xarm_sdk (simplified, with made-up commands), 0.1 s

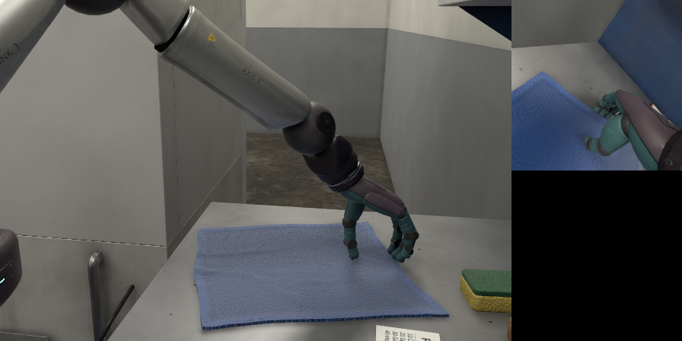R 626 364 21, 2 0 -100, 96 28 2, 50, tips 15 14 124, 21 79 125, 4 79 125, -12 80 122, -28 82 109. Camera 565 -417 375, -16 95 -28, 99 17 0
arm.set_servo_cartesian([625.6, 364.1, 21.1, 179.0, 0.1, 106.2])
arm.set_gripper_position(441)
arm.move_thumb(15.0, 14.3, 124.1)
arm.move_index(21.0, 79.1, 125.1)
arm.move_middle(4.1, 79.2, 124.8)
arm.move_ring(-12.4, 80.0, 121.7)
arm.move_little(-27.6, 81.6, 109.4)

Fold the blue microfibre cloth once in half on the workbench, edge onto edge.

arm.set_servo_cartesian([625.8, 363.9, 13.9, 179.0, 0.1, 106.2])
arm.set_gripper_position(439)
arm.move_thumb(15.1, 14.1, 124.1)
arm.move_index(21.0, 78.9, 124.9)
arm.move_middle(4.1, 79.3, 124.7)
arm.move_ring(-12.5, 79.8, 121.7)
arm.move_little(-27.4, 81.5, 108.7)
